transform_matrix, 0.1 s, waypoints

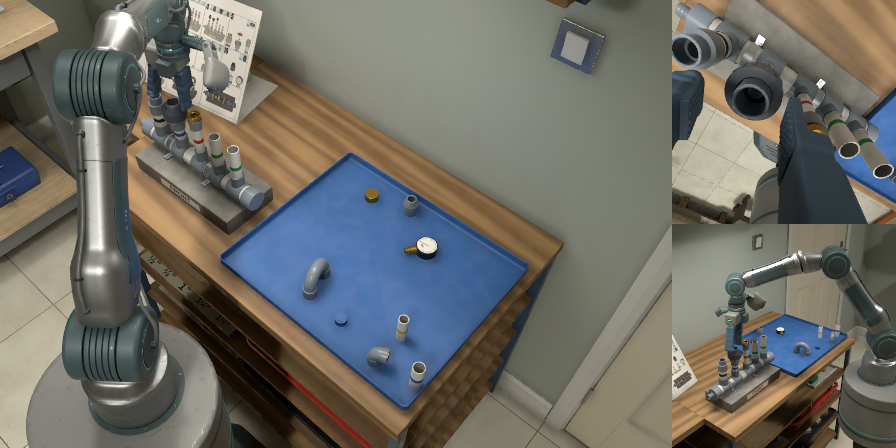R 510 376 240, -1 1 -100, 29 -96 -1, 65. Base. Camera -138 -607 1209, 48 40 -78, 65 -76 1
matrix: 0.956 0.292 -0.007 0.510 0.292 -0.956 0.006 0.376 -0.005 -0.007 -1.000 0.240; gripper: 0.065
base: 0.000 0.000 0.000

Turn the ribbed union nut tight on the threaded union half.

matrix: 0.900 0.435 0.001 0.514 0.435 -0.900 -0.001 0.379 0.001 0.001 -1.000 0.220
base: 0.000 0.001 0.000
